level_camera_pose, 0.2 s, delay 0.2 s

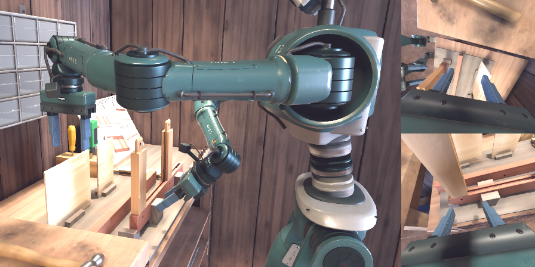R -76 403 835, -73 67 16, 21 -1 98, 64. L -291 225 746, 0 100 0, -98 0 20, 64. Base. Camera 1279, 1 24 97, 100 -5 0
R481601459427567516521499598064 L427556437500600500402500520064 B500500500

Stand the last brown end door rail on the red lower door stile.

R478599470449585512520498598064
